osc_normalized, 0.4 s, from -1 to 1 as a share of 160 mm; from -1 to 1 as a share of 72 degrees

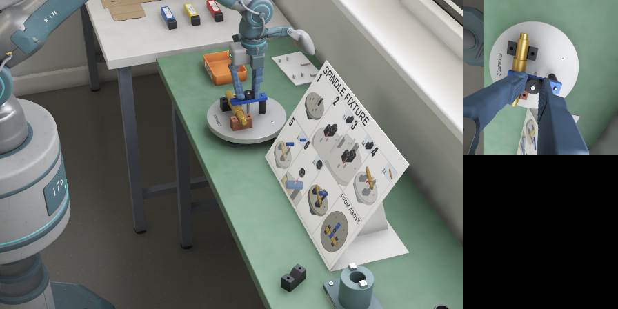R 611 312 113, 0 0 -100, 93 36 0, 25. Base. Camera 756 -1378 1235, -9 78 -62, 99 12 0

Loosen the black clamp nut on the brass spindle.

[-0.054, 0.040, 0.002, 0.005, 0.007, 0.701, 1.00, 0.000, 0.000, 0.000]
